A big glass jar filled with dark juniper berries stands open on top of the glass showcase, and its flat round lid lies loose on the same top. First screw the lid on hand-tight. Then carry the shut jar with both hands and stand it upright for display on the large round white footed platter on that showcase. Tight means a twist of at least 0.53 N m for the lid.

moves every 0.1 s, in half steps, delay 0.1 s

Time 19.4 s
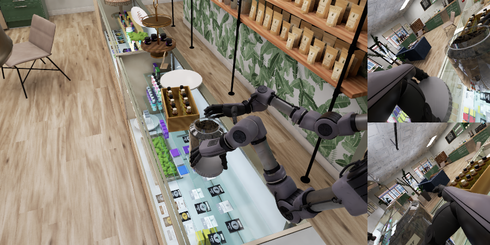C537 R535698516443526422419501559096t515463608i529632604m505634605r481633602l455625582e639678482 L519691449496600501593504464096t516515622i526394624m505393625r484397621l462404606e588703406

L497422575500458497500
L497436585502456499500t499473503i498523505m500518501r501509502
R500502500 L496446596500452500500
R500500503 L497464601499452498500
L496478602500454497500
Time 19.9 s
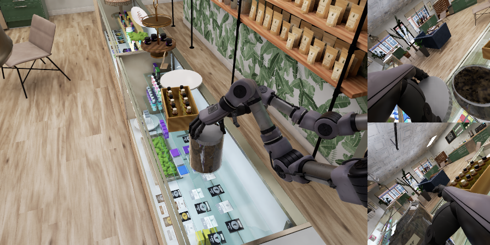C537 R535698516443526422419501559096t515463608i529632604m505634605r481633602l455625582e639678482 L518673472498600500600502504096t516514622i526393624m505392625r484397621l462404606e587682432

L496494596502460499500t498474503i498524505r501508502
L497506585502466499500
L497516572502472499500
L497522559503480500500
L499526540503488500500
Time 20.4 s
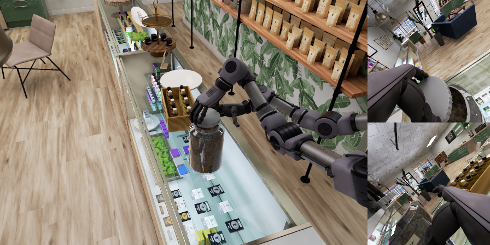C537 R535698517443526422419500559096t515463608i529632604m505634605r481633602l455625582e639678482 L517672494500600499593501537096t516514622i526393624m505392625r484397622l462404606e583661443

L501526523502494499500t497475503i498524505m500519502
L499516511502498499500
hold
hold
hold
Lt499476503i498525505
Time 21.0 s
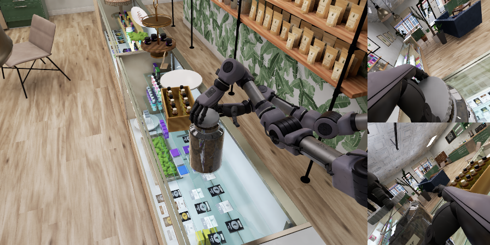C537 R535698517443526422419501559096t515463608i529632604m505634605r481633602l455625582e639678482 L517676499500600500591500541096t515514622i526393624m505392625r484396622l462404606e582656445

hold
R495506494 L502504499
R488518482 L504508499497500500500
R479528471500498500500 L507512499
R475532463 L504512499
R472528463501498502500 L503512500t499477503
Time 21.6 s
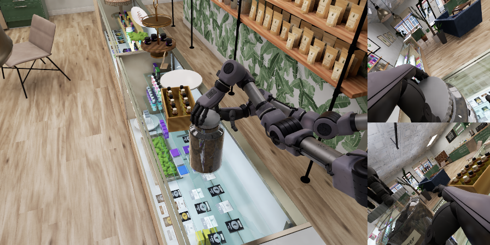C537 R532702512444526421419500558096t515463608i529632604m505634605r481633602l455625582e637677481 L518678499500600499591500541096t515514622i526393624m505392625r484396622l462404606e582656445

R473530460 L500510500
R472522463 L500512500
R475516466 L500514500
R477510469 L500518500
R485506476 L502522499
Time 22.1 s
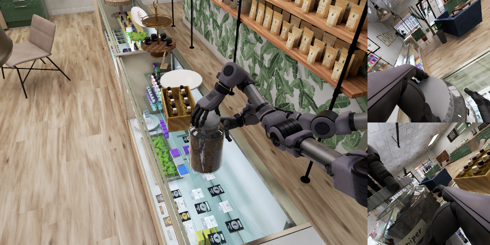C537 R525708503444526421418500557096t515463608i529632604m505634605r481633602l455625582e633674478 L518681499500600499591500541096t515514622i526394624m505393625r484396622l462404606e583658444

R492502484 L502522499
hold
Rt500499498
hold
Rt501499499
hold
Ri500499502m500498502r500498502l500498503 L503516497500504503500
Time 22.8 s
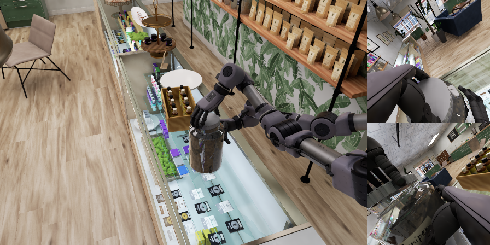C537 R523708500444526421418500557096t515462606i529632604m505634605r481633602l455625582e632674476 L518682499501600499591499541096t515515622i526394624m505393625r484396622l462404606e582658444

Ri499495505m500494505r501495505l501496506 L503516497500518503500
R497502497r501495505l501495506 L504516499498536504500
Ri499495505m500495505r501495505l501496505 L506516498497566503500
Ri500499500m500495504r501494505l501496504 L507518499498590501500t493476503i498525505
Ri500500499m500495504r501494505l501496504 L507516496500600503500
